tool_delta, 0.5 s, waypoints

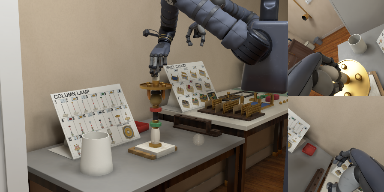R 259 86 1868, 0 100 0, -76 0 65, 50, tips 15 14 124, 24 79 125, 6 79 125, -10 40 67, -21 39 60. L 54 202 1597, 0 100 0, 40 -1 92, 24, tips 15 -26 124, 23 -65 126, 6 -64 125, -11 -43 56, -22 -42 50. Base. Camera 560, 0 19 98, 100 0 0

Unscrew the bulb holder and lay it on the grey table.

R500501500500500500501t500500500i500500500m500500500r500501499l500500500 L502502500500500566511t500504500i500493499m501491499r500501504l501502504 B500500500
